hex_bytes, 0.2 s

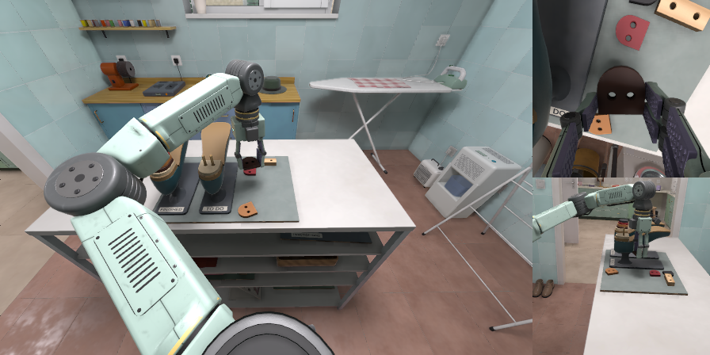R -51 362 493, 0 100 0, 94 0 35, 53. Camera 1343, 0 66 75, 100 0 0

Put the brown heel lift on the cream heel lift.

7EE7CD7778067E69E3A1A
